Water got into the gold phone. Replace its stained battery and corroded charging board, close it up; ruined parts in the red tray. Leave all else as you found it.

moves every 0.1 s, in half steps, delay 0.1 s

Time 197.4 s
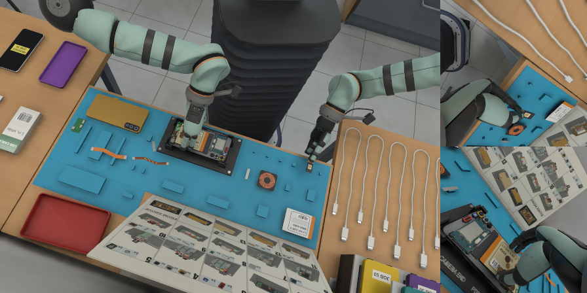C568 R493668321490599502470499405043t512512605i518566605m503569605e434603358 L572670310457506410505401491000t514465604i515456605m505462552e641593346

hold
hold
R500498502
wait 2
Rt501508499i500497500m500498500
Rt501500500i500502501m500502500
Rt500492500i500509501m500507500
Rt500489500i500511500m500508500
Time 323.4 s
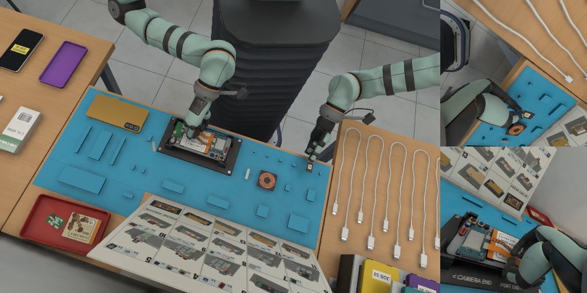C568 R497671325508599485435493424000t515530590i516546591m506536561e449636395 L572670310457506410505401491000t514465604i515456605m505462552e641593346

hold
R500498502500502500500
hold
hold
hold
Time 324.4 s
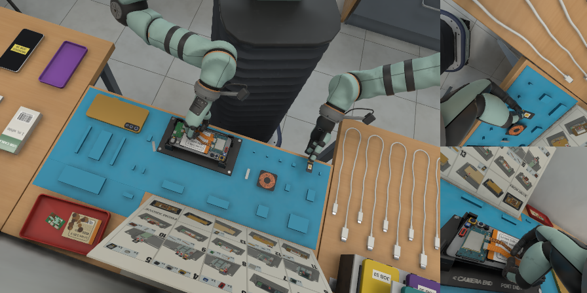C568 R497671325507599485434493425000t515530590i516546591m506536561e451637396 L572670310457506410505401491000t514465604i515456605m505462552e641593346

hold
R500496502498502500500
hold
R498498502500502500500
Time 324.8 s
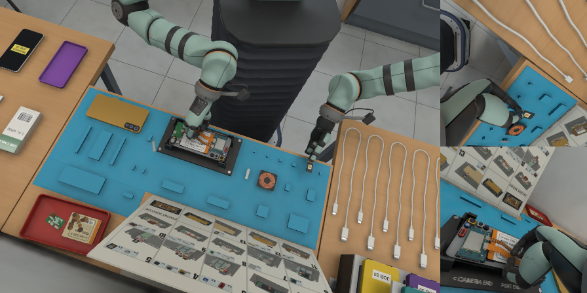C568 R497671325507598484433493426000t515530590i516546591m506536561e451637396 L572670310457506410505401491000t514465604i515456605m505462552e641593346

hold
hold
hold
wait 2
Rt500499500i500501500
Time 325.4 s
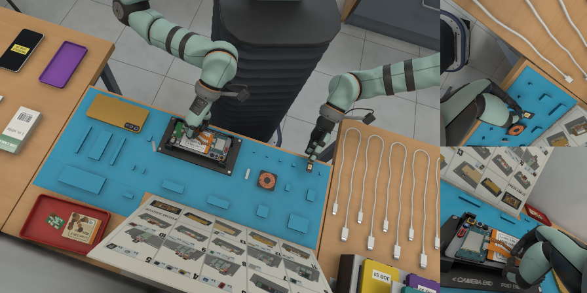C568 R497671325507598484432493427000t515530590i516546591m506536561e451637396 L572670310457506410505401491000t514465604i515456605m505462552e641593346

Rt500498500i500502500
Rt500497500i500503500
Rt500499500
Ri499503500m500500501
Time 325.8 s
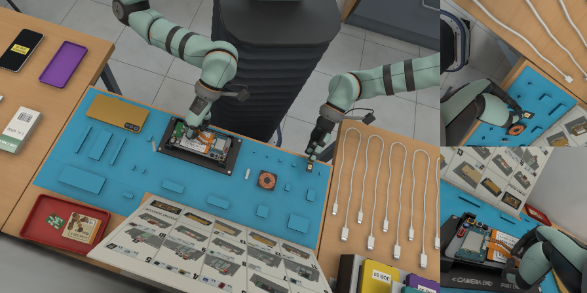C568 R497671325507598484432493427002t514528590i515549591m506536561e451637396 L572670310457506410505401491000t514465604i515456605m505462552e641593346

hold
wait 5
R500494502
Re496498493
R500494500
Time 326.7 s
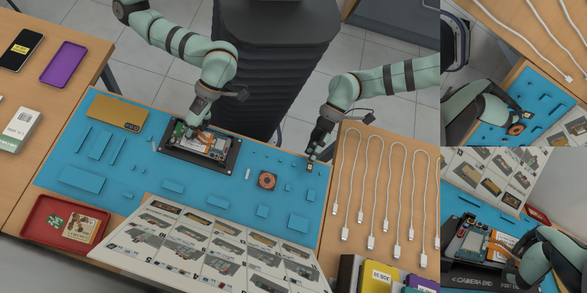C568 R497671325507598484432493427003t514528590i515551591m506536562e451637396 L572670310457506410505401491000t514465604i515456605m505462552e641593346

R500492500
R500490502
R500490502
R500494502
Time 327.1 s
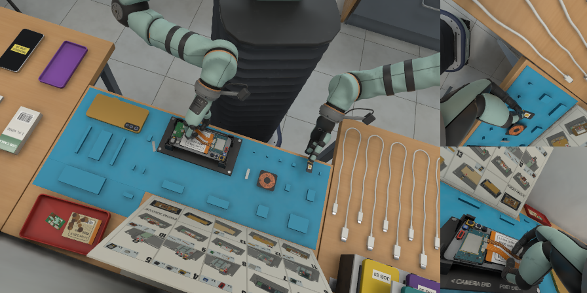C568 R497670325507599484432493427003t514528590i515551591m506536562e451637396 L572670310457506410505401491000t514465604i515456605m505462552e641593346

hold
hold
R498498502500496500500
R497498505500492500500
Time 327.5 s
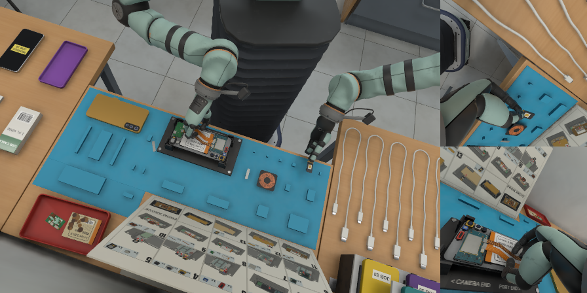C568 R497670325507599484432493427003t514528590i515551591m506536562e451637396 L572670310457506410505401491000t514465604i515456605m505462552e641593346

R495496505500492500500
R495496505502492500500
R495498505502490500500
R495498505500490502500
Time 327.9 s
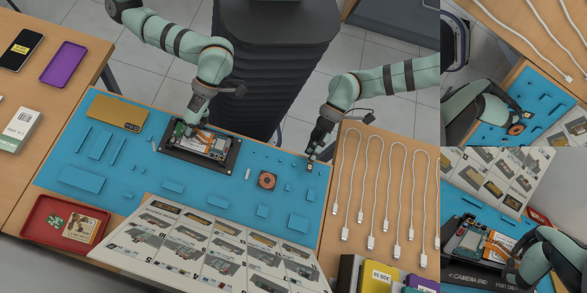C568 R496670326508599486438494422003t514528590i515551591m506536562e446634395 L572670310457506410505401491000t514465604i515456605m505462552e641593346

R495498505500492500500
R497498505502492500500
R497498505502490500500
R495498505500490500500
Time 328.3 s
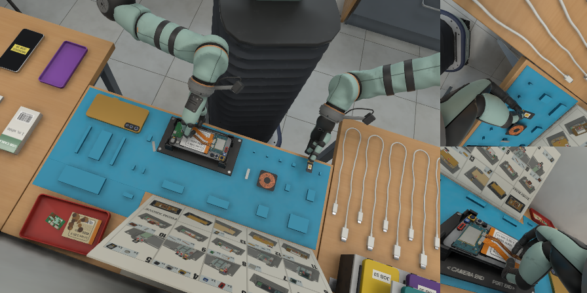C568 R495670327509599487444494417003t514528590i515551591m506536562e442631395 L572670310457506410505401491000t514465604i515456605m505462552e641593346

R495498505500492502500
R495496505500492502500
R495496505500492500500
R497498507502492500500e480482492
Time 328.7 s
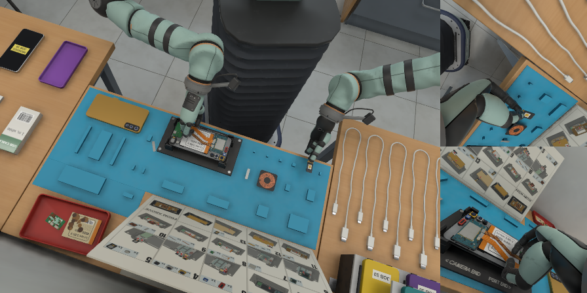C568 R494670328509599488449494414003t514528590i515551591m506536562e439628395 L572670310457506410505401491000t514465604i515456605m505462552e641593346

R497498505502490500500
R497498503500490500500
R495498505500492500500
R495496505502492500500
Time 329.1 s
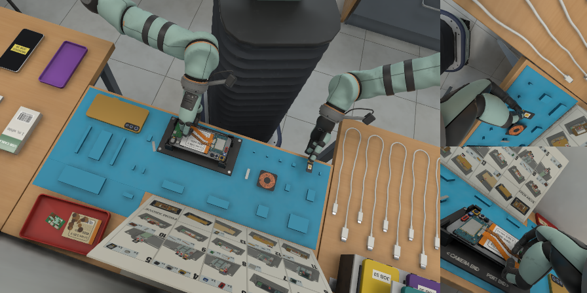C568 R493670329510599489455495411003t514528590i515551591m506536562e435625393 L572670310457506410505401491000t514465604i515456605m505462552e641593346

R497496505502490502500
R497498505500492502500
R497500505500494500500
R499500504
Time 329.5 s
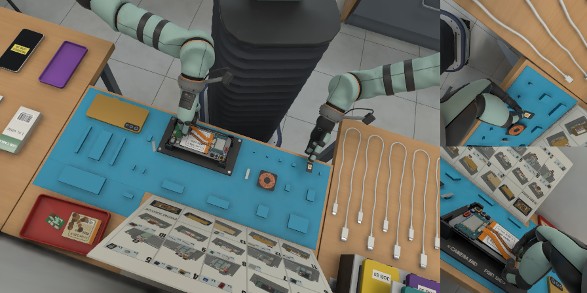C568 R492670329510599491461495408003t514528590i515551591m506536562e432622393 L572670310457506410505401491000t514465604i515456605m505462552e641593346

R498502502500498500500
R500504502
hold
hold
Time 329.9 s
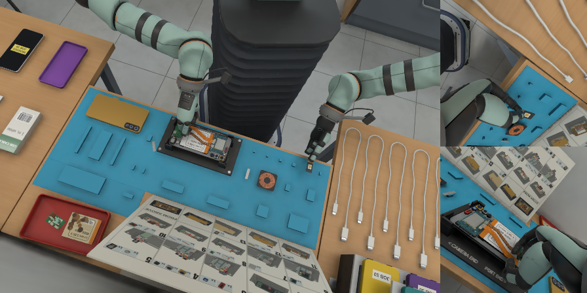C568 R492671329510599491462495408003t514528590i515551591m506536562e432621393 L572670310457506410505401491000t514465604i515456605m505462552e641593346

hold
R500498498
R499498496
R499496496
R498496498
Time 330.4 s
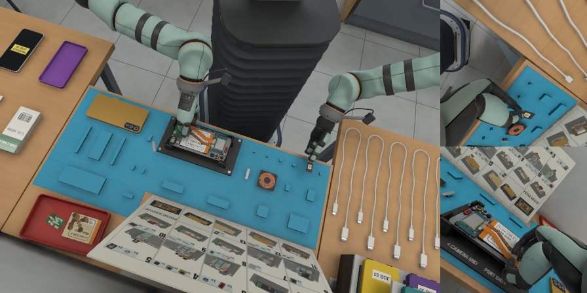C568 R492671329510599491462496408003t514528590i515551591m506536562e432621392 L572670310457506410505401491000t514465604i515456605m505462552e641593346

R498498498
hold
hold
hold
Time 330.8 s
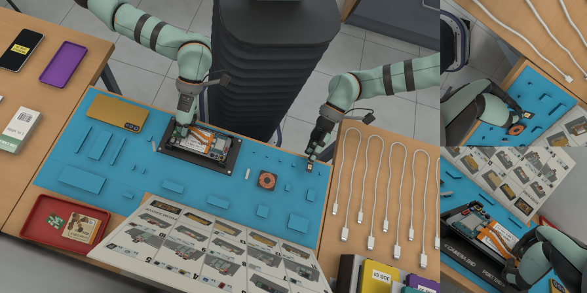C568 R491671328510599491462495408003t514528590i515551591m506536562e432621392 L572670310457506410505401491000t514465604i515456605m505462552e641593346

R503496503
hold
R501496504
R501494504
R500492502
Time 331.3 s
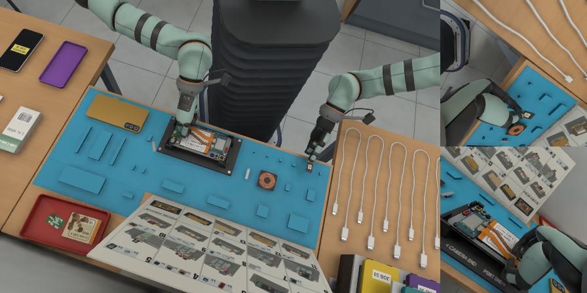C568 R491671329510599491462496408003t514528590i515551591m506536562e432621392 L572670310457506410505401491000t514465604i515456605m505462552e641593346

R500490502
hold
hold
hold
R506498499500504500500t500505500i500495500
